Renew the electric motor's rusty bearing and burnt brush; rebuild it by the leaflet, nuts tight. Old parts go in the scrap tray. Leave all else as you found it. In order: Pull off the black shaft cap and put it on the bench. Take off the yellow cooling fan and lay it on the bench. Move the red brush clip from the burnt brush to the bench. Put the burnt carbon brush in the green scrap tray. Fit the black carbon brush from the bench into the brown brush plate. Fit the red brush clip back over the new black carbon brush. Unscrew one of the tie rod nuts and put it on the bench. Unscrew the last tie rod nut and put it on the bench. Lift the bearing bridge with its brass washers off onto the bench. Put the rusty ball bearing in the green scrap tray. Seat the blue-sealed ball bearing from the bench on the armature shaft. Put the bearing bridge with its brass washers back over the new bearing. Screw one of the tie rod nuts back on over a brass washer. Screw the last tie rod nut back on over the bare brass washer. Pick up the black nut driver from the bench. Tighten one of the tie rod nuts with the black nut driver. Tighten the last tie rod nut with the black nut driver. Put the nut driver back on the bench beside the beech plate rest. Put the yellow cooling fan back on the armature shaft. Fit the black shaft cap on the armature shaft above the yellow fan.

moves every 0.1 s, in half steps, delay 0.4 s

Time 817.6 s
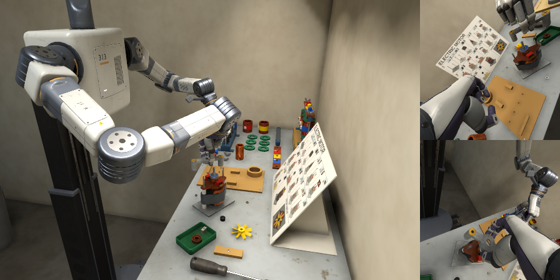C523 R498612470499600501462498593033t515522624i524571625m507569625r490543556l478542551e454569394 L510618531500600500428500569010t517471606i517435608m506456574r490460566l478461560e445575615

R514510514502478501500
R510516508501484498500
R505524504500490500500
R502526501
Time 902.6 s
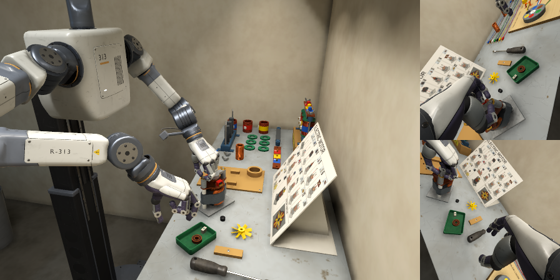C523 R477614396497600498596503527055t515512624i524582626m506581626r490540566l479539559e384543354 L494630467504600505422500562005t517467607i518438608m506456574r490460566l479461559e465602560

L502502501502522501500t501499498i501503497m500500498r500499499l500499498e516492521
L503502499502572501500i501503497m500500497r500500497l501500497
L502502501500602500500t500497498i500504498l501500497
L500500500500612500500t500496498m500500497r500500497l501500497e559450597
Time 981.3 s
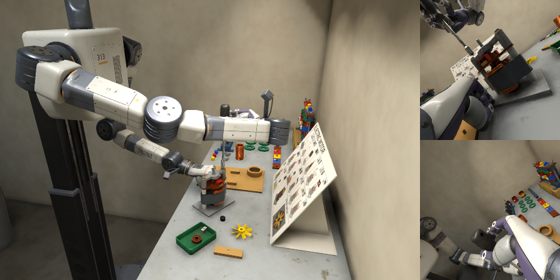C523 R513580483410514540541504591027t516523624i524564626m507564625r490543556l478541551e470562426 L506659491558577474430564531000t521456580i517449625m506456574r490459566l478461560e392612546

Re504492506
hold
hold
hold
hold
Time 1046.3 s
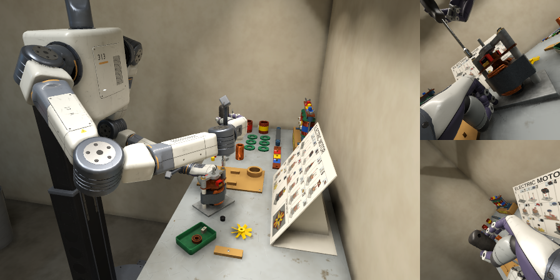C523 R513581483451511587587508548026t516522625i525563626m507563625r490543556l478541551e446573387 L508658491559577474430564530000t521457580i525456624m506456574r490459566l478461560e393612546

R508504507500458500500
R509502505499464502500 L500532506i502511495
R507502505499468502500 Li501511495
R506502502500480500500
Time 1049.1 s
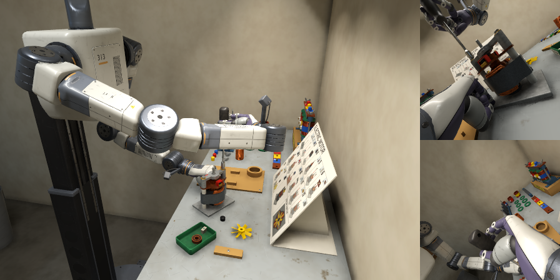C523 R513583483412511547548508587026t517522625i525563626m508563626r490543556l478541551e467566419 L506658490558577474430564531000t521456580i517452625m506456574r490459566l478461560e393612546

hold
hold
Rt500529491m498485493
hold
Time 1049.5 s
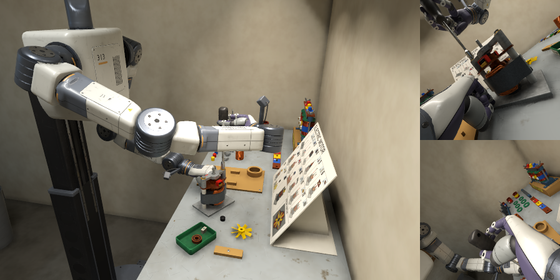C523 R512583483414511549550507586026t517522625i525563626m508563626r490543556l478541551e466567416 L506658490558577474430564531000t521456580i517452625m506456574r490459566l478461560e393612546

hold
R507504498500502500500
R507500494502502501500
R508500497
R510502502502500501500
R509502505
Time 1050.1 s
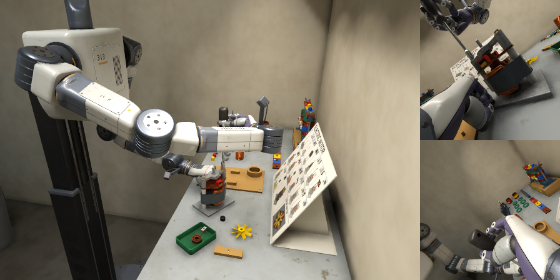C523 R512583483414511550551507586026t517522625i525563626m507563626r490543556l478541551e465568416 L506658490558577474430564531000t521456580i517452625m506456574r490459566l478461560e393612546

R507504505
R506506502
R504508500
hold
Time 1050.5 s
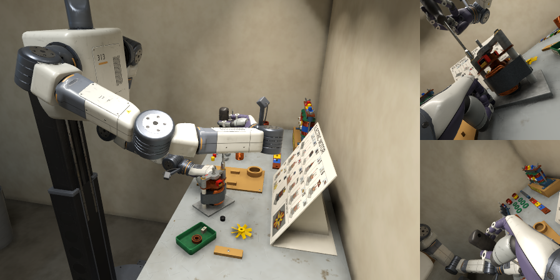C523 R513583482414510551551506586026t516522625i525563626m507563626r490543556l478541551e465568416 L506658490558577474430564531000t521456580i517452625m506456574r490459566l478461560e393612546

hold
hold
Rt503540484i496483494m498480490 Li501509496
R506506500499502502500t504547479i496479492m498477488
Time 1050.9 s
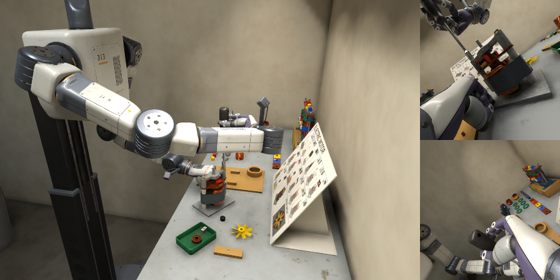C523 R513583483414510551551506586026t516522625i525563626m507563626r490543556l478541551e465568416 L506658490558577474430564531000t521456580i517452625m506456574r490459566l478461560e393612546

R504508500499504502500t504547478m499476487 Li501508496
R505512498499508502500 Li500507497
R505510498499512502500i495479491
R503510497499516502500 Li500506497
R503510497499518502500 Li499505498
R504510495499520502500
R504510495497522501500 Li499504498
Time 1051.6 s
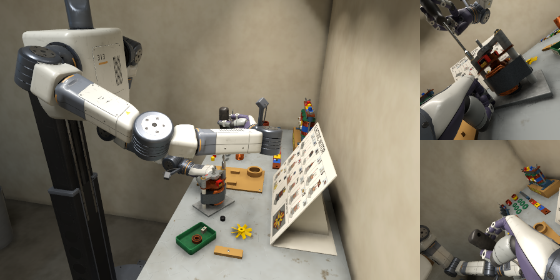C523 R513583483416510554554506584025t517523625i526563626m505564626r490543556l478541551e463570413 L506658490558577474430564531000t521456580i517452624m506456574r490459566l478461560e393612546

R504510495497522501500
R504510495497520501500
R504510495499520502500 Li499504498
R503510497499522502500
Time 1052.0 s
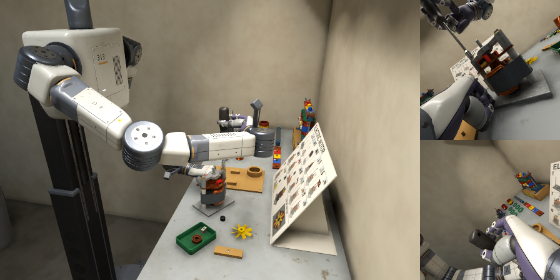C523 R513583483423509564564505576025t517524625i525563626m505564626r490543556l478541551e458574405 L506658490558577474430564531000t521456580i517451625m506456574r490459566l478461560e393612546

R503508497499528502500
R502508494497532501500t503546478i496477491 Li498503498
R500510494499532502500
R502510494499532502500 Li498502499
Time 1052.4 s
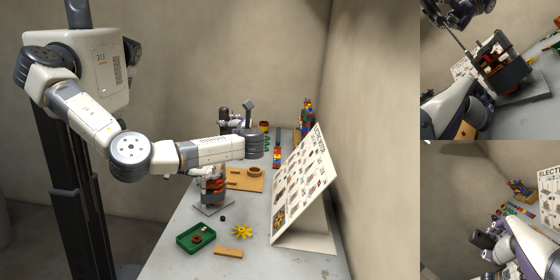C523 R513583482433509574574505567025t516524625i525563626m505564626r490543556l478541551e451577398 L506658491558577474430564531000t521456580i517451625m506456574r490459566l478461560e393612546

R501508496499534502500
R501508496499534502500
R501510498499532502500
R501510496499532502500
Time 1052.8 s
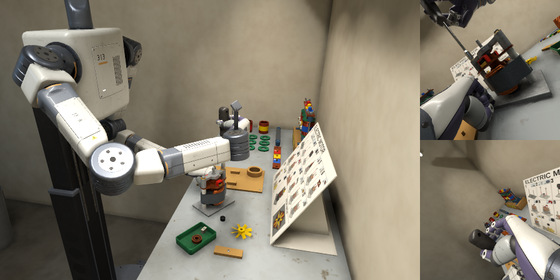C523 R512583482450509586587505550025t516523625i526563626m505564626r490543556l478541551e442581390 L506658490558577474430564531000t521456580i517451625m506456574r490459566l478461560e393612546

R501510498499532502500
R501510498499532502500
R503508499499532502500 Li498503499
R503508499499532502500
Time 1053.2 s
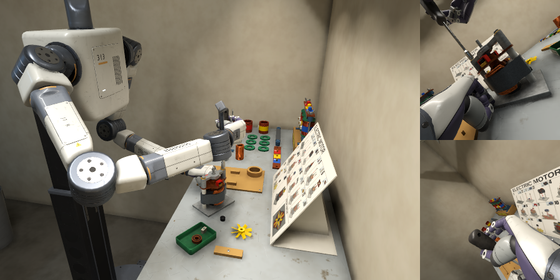C523 R512583482471510595596505529025t516523625i526563626m505564626r490543556l478541551e434582384 L506658491558577474430564531000t521456580i517450625m506456574r490459566l478461560e392612546

R502502501500532500500 Li498503498
R500504500500532500500 Li499505497
R503506499502532501500
R503510497499534502500 L504534506
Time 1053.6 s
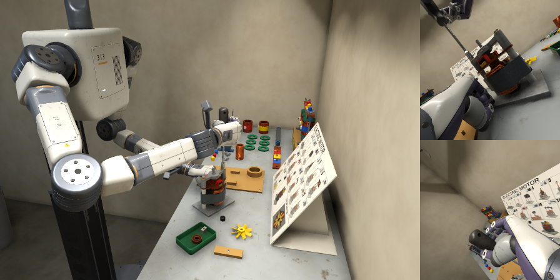C523 R512584482492510599600506507025t516523625i526563626m505564626r490543556l478541551e431576377 L506659491558577474430564531000t521456580i517449625m506456574r490459566l478461560e392612546

R500512500499534502500
R502512501497532501500t503545479i494476490m500475487 Li499504498
R503510503500532500500 L502534505
R504510501499528502500
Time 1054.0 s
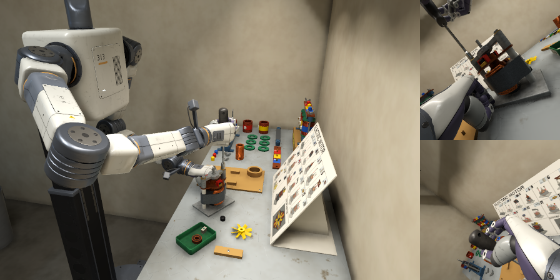C523 R512584482515509599599506485025t515524625i526563626m505564626r490543556l478541551e441556373 L506658491558577474430564531000t521456580i517450625m506456574r490459566l478461560e392612546

R504510501499522502500 Li499504498
R508504501500496500500
hold
hold
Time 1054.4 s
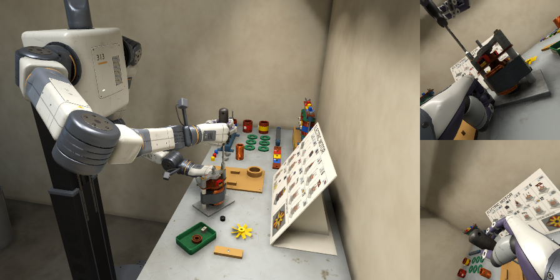C523 R511584482535509593593506464025t516524625i524564626m508565626r490543556l478541551e444556375 L506658491558577474430564531000t521456580i517450625m506456574r490459566l478461560e392612546

Li499503498
hold
R508504501500502500500
R508504501500508500500
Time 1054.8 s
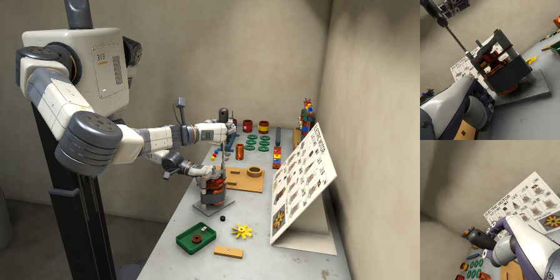C523 R511584482535509593593506464025t516524625i524564626m508565626r490543556l478541551e444556375 L506658490558577474430564531000t521456580i517450625m506456574r490459566l478461560e392612546

R506506500500512500500
R504506501500516500500
R504506501500518500500 Li498503498
R506506502499518502500 Li498503498
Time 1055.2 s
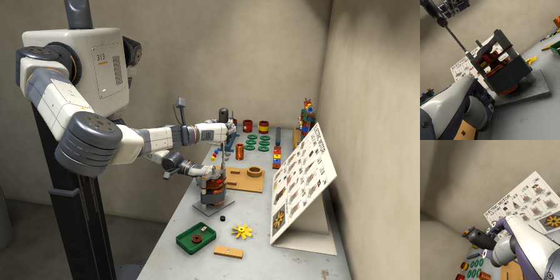C523 R512584482536509593593506463025t516524624i524564626m508565626r490543556l478541551e444556375 L506659491558577474430564531000t521456580i517450625m506456574r490459566l478461560e392612546

R506506500499518502500 Li498503498
R506506500500514500500 Li498503498
R506506500500512500500 Li498502498
Re509502510
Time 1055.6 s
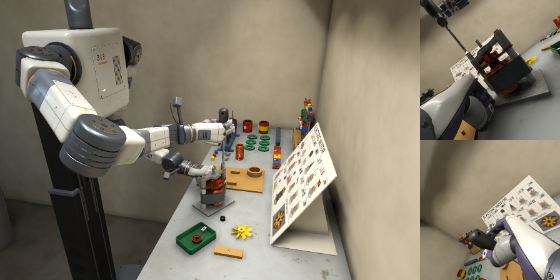C523 R511584482545509589589505454025t516525624i524564627m508565627r490543556l478541551e445558378 L506659491558577474430564531000t521456580i517450625m506456574r490459566l478461560e392612546

R508506501500508500500
R509504499500498500500
hold
hold
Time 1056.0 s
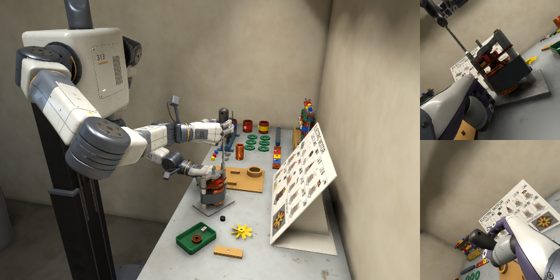C523 R511584482552509585585505447025t516525624i524564627m508565627r490543556l478541551e446560379 L506659491558577474430564531000t521456580i517450625m506456574r490459566l478461560e392612546

hold
hold
R509502499500490500500t502540484i497478492m497477488
R510500497502480501500t501536486i497480493m497479489
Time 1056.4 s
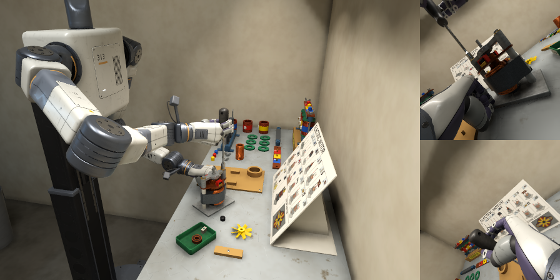C523 R511584482551509586586505449025t516524624i524564627m508565627r490543556l478541551e446559379 L506659491558577474430564531000t521456580i517449625m506456574r490459566l478461560e392612546

R510498495t501533488i497482494m498480490
R507494498500494500500t501532489i498483494
R506486500t502531490i498485495m500481491
R508480501t502530490m499482491
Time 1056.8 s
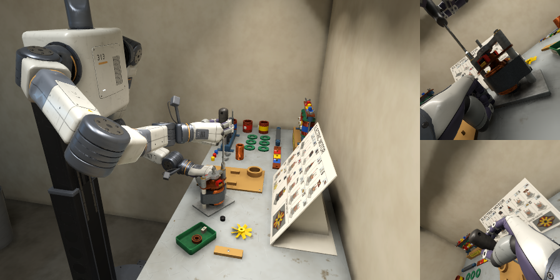C523 R511584482545509589589506455026t515524625i524564626m506565626r490543556l478541551e445557377 L506659491558577474430564531000t521456580i517449625m506456574r490459566l478461560e392612546

R509478499500498500500t502530491i498487496m499483492
R506476496500492500500t502529491
R504478491502482501500m499484493
R499482487502472501500t502529491i498488496
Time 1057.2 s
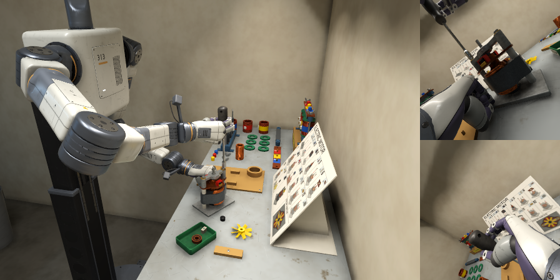C523 R511581482542509590590505457026t515523625i523563626m507564626r490543556l478541551e445555376 L506659491558577474430564531000t521456580i517449625m506456574r490459566l478461560e392612546

R496488481500460500500
R494492481500452500500
R498498482499456502500
R501502487499466502500 Li498502499
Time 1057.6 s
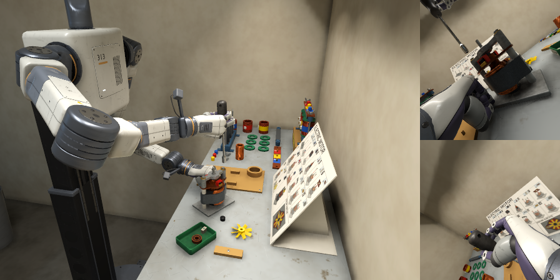C523 R510576480532508595595505468026t515522625i524563626m507564626r490543556l478541551e441551372 L506659491558577474430564531000t521456580i517449625m506456574r490459566l478461560e392612546

R504504491499472502500e447614521 L504532506
R504506491499472502500e456608530
R502504488500464500500e479586539
R501500487500450500500
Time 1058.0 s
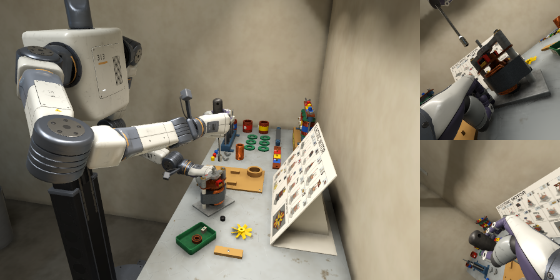C523 R507574478503508600600505497026t514522625i524563626m507564626r490543556l478541551e431559368 L506659491558577474430564531000t521456580i517449625m506456574r490459566l478461560e392612546

R499500487502438501500t503528492
R498500489502434501500
R496500488502434501500
R493502489500434500500
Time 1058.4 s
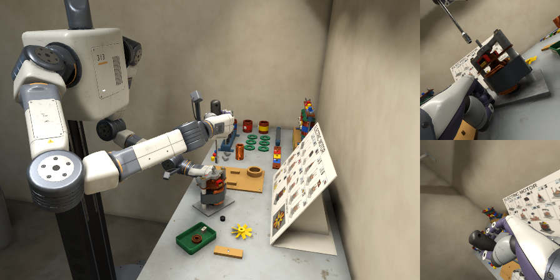C523 R505575475477509597597506522026t515522625i524563626m507564626r490543556l478541551e426577375 L506659491558577474430564531000t521456580i517449625m506456574r490459566l478461560e392613546

R493504491500438500500
R492506493500442500500e573472551
R492508493500448500500 Li499502499
R493510491498456499500
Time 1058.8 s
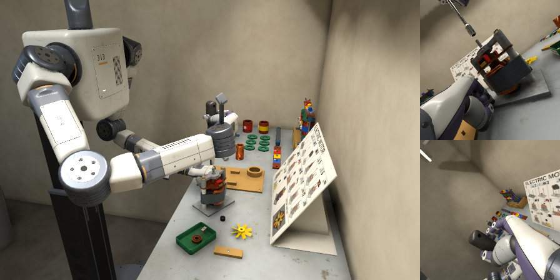C523 R501575472437508577578505563026t515522625i524563626m507564626r490543556l478541551e439578385 L506659491558577474430564531000t521456580i517449625m506456574r490459566l478461560e392612546

R493514491497462501500
R494520493499468502500
R498524495500478500500
R503526499500488500500
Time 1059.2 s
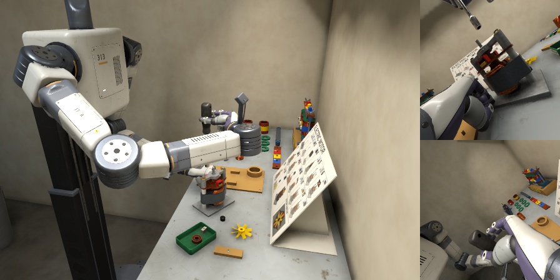C523 R497576469414508550550505586026t515522625i524563626m507563626r490543556l478541551e452574395 L506659491558577474430564531000t521456580i517449625m506456574r490459566l478461560e392612546

R504520500
R506512500
hold
hold
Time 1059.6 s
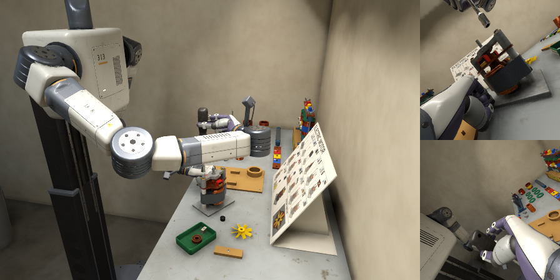C523 R495580467407508535535505593026t515522625i524563626m507563626r490543556l478541551e456573401 L506659491558577474430564531000t521456580i517450625m506456574r490459566l478461560e392612546

R507506498498500499500
R505508498496500499500
R505510498 Li499501499
R504508500498502499500
R507508498500506500500
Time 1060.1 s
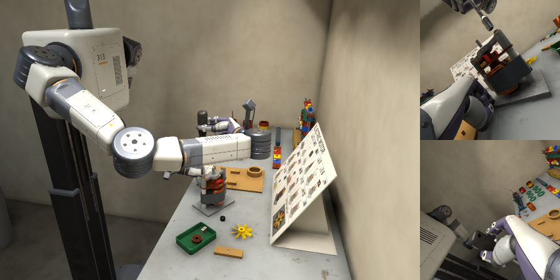C523 R495581467407509534535505594026t515522625i524563626m507563626r490543556l478541551e456573401 L506659491558577474430564531000t521456580i517450625m506456574r490459566l478461560e392612546

R508506497500512500500
R506506496499514502500
R505506498499514502500
R505506498500516500500
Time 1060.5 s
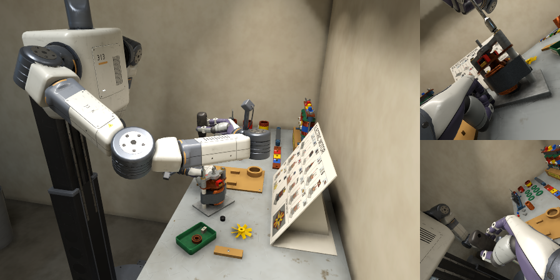C523 R494582467407510536537506593026t515522625i524563626m507563626r490543556l478541551e455574400 L506659491558577474430564531000t521456580i517449625m506456574r490459566l478461560e392612546

R507506498500516500500
R506506496499516502500
R505508498499514502500
hold
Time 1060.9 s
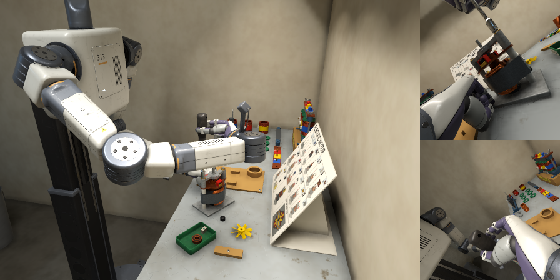C523 R494583467411510545546506589026t515522625i524563626m507563626r490543556l478541551e451576396 L506659491558577474430564531000t521456580i517449625m506456574r490459566l478461560e392612546

hold
hold
R509508499499504502500t504540484i497483494m499480490
R509508499499508502500t505547479i496479492m498477488
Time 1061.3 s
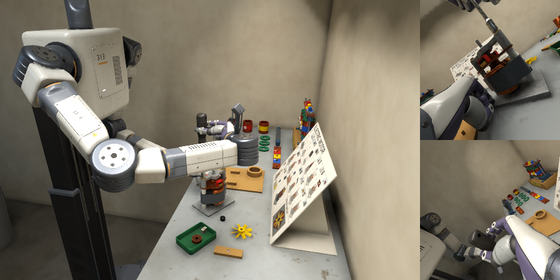C523 R494583467416510553554507584026t516522625i524563626m507563626r490543556l478541551e447577392 L506659491558577474430564531000t521456580i517449625m506456574r490459566l478461560e392612546

R509510499500512500500t505547478i496478491
R507508498500516500500t504547478
R506508496499518502500
R506506496499520502500
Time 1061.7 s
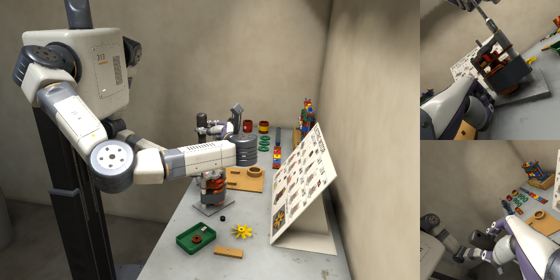C523 R494583467417510555556507583026t517523625i524563626m510563626r490543556l478541551e446578391 L506659491558577474430564531000t521456580i517449625m506456574r490459566l478461560e392612546

R506508496500520500500
R505508498500520500500
R505508498499520502500
R505508498499520502500
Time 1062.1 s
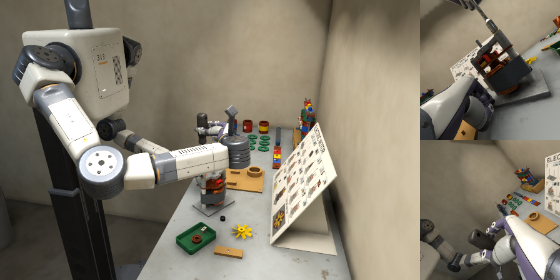C523 R495584467424510565565507575025t517523625i525563626m511563625r490543556l478541551e440579387 L506659491558577474430564531000t521456580i517449625m506456574r490459566l478461560e392612546

R506508496500522500500
R504508495500528500500
R501508496499532502500
R501508496499532502500
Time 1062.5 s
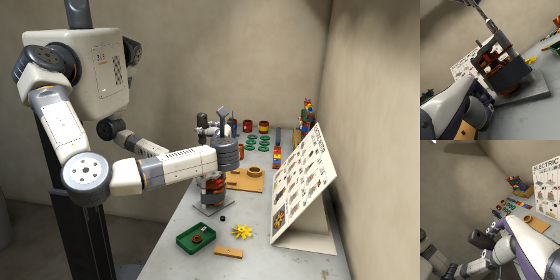C523 R495584467434510575575507566025t518523625i525563626m511563625r490543556l478541551e434581383 L506659491558577474430564531000t521456580i517449625m506456574r490459566l478461560e392612546

R503510497499532502500
R503508497500532500500i496479491m494476487
R503508497500532500500
R501508496499532502500
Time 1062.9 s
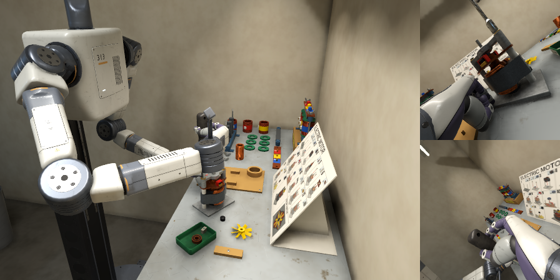C523 R494584466451510586587507549025t518523625i525563626m511563625r490543556l478541551e424582378 L506659491558577474430564531000t521456580i517449625m506456574r490459566l478461560e392612546

R501508496499532502500
R501510498499532502500
R503508499501532503500
R503502499502532501500
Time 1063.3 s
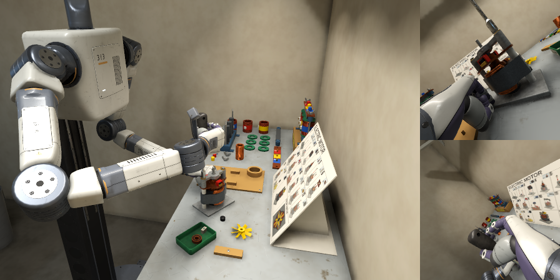C523 R494584466471510595596506529025t517523625i526563626m509563626r490543556l478541551e414582373 L506659491558577474430564531000t521456580i517449625m506456574r490459566l478461560e392612546

R502504501500530500500
R502506501500530500500
R501508503500530500500 Li499502499
R502508501502532501500
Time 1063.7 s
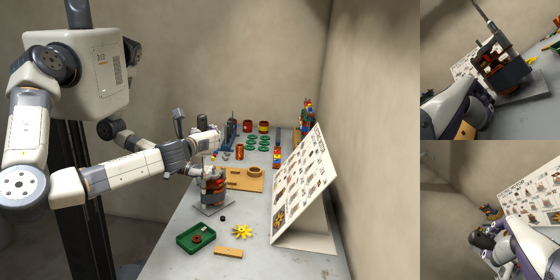C523 R494584466493510599600507506025t517523625i525563626m509563626r490543556l478541551e407579369 L506659491558577474430564531000t521456580i517449625m506456574r490459566l478461560e392612546

R503508497499534502500
R503508497499534504500
R500508500499532502500
R501508503499532502500
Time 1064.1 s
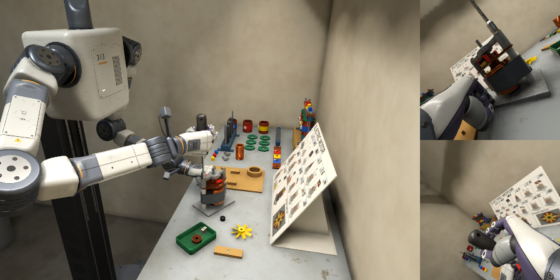C523 R494584467513509599599506486025t517523625i525563626m509563626r490543556l478541551e412564362 L506659491558577474430564531000t521456580i517449625m506456574r490459566l478461560e392612546

R503508503499528502500
R505508504499520502500
R506508502499512502500
R506508502499510502500
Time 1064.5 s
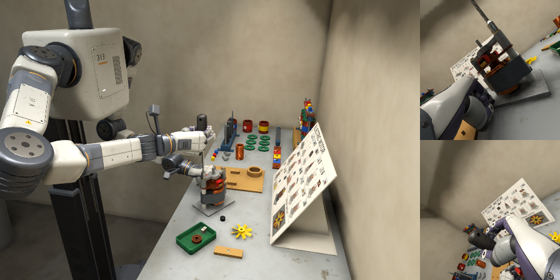C523 R494585466536510593593506463025t517523625i525563626m509563626r490543556l478541551e417559362 L506659491558577474430564531000t521456580i517449625m506456574r490459566l478461560e392612546

R506508502501510503500
R506508502502510501500
R506508502500514500500
R505506504499524502500
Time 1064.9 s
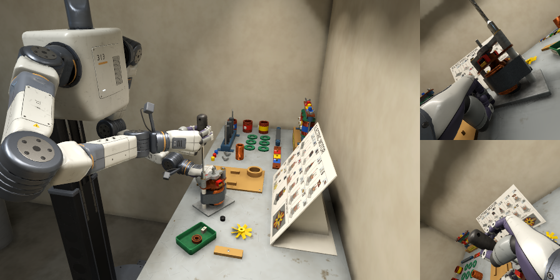C523 R494585466546511588588506453025t517523625i525563626m509563626r490543556l478541551e419561363 L506659491558577474430564531000t521456580i517449625m506456574r490459566l478461560e392612546

R502506505501526503500
R504508506501520503500
R507508503500512500500
R507506503500510500500 Li499501499
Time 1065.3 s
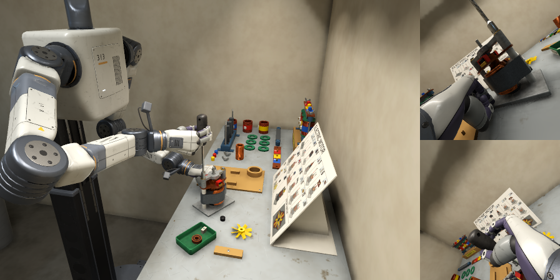C523 R493585465556510582582506444025t517523625i525563626m509563626r490543556l478541551e421565365 L506659491558577474430564531000t521456580i517449625m506456574r490459566l478461560e392612546

R506506502501510503500
R505506504501510503500
R505508504502516501500
R504508506500524500500
